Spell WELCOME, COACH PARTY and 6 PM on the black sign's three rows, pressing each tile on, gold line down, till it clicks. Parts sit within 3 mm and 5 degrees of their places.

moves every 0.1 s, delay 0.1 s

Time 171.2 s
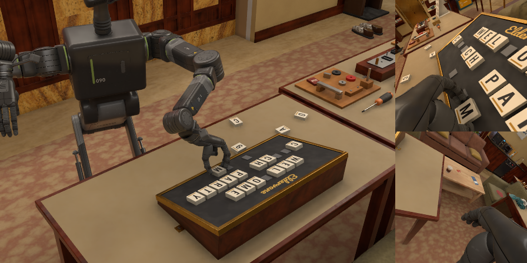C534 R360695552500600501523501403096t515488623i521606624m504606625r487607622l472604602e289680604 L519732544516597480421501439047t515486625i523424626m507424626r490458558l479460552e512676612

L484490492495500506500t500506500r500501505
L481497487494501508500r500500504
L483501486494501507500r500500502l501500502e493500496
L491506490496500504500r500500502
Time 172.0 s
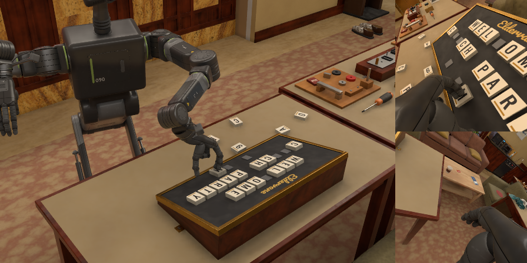C534 R360695553500600500523500403096t515488623i521606624m504606625r487607622l472604602e289680604 L511730538507595471421488440065t515494625i524414625m507414625r490459566l479461559e509676611

L503521496i500497501
hold
Lm499496502
Li501496501
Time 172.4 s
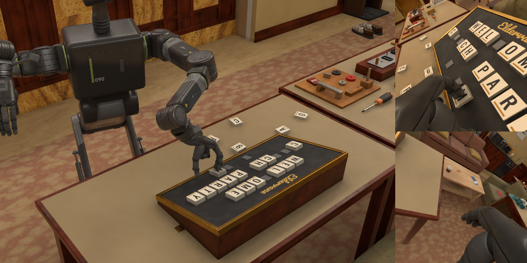C534 R360695553500600500523500403096t515488623i521606624m504606625r487607622l472604602e289680603 L511730538510596472421490439065t515494625i523414625m506414624r490459566l479461560e508677610

L502514498
L500502501m500495502
L502491508499501505500i501496500
L506483518501500504500
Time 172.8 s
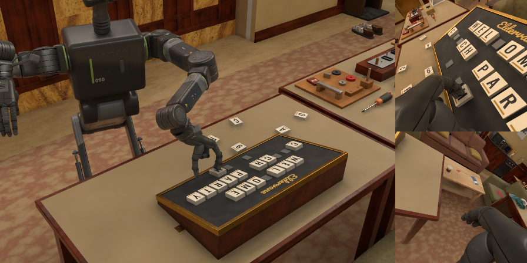C534 R360695552500600501523501403096t515488623i521606624m504606625r487607622l472604602e289680603 L510730538508596473421489440067t515494625i524412626m507412626r490459566l479461560e508676610

L513480530503500503500i500500499m500499500e524480520
L519487541505499503500i500502500m500502499e527474526
L525495547506498503500m500503499e527471529
L528501548508498503500e526476532
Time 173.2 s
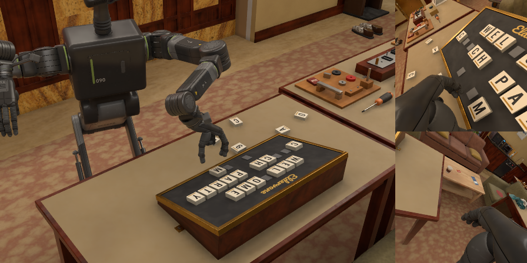C534 R360695552500600500523501403096t515488623i521606624m504606625r487607622l472604602e289680604 L516724551505597477422489439068t515494625i524411625m506411626r490459566l479461560e518669618

L529504547508498502500e526488531
L529506546508498502500e526497531
L529509546508498502500
L528510546508498502500
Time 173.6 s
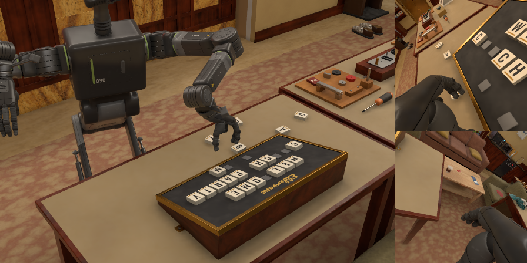C534 R360695552500600501523501403096t515488623i521606624m504606625r487607622l472604602e289680604 L528727571502599488424494436067t515494625i524412626m506412625r490459566l479461560e529663631

L527515543508499501500
L524519539508499501500
L518519528506499501500
L510516517
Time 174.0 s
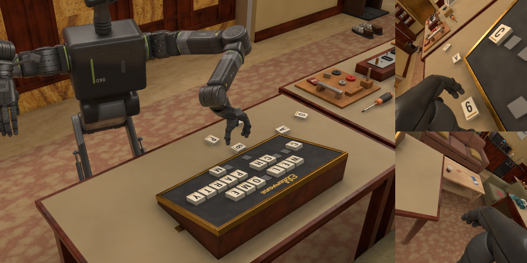C534 R360695552500600501523501403096t515488623i521606624m504606625r487607622l472604602e289680604 L538733588500600499425499434067t515494625i524412626m506412625r490459566l479461560e538666643

L504511507
L501505503
hold
hold
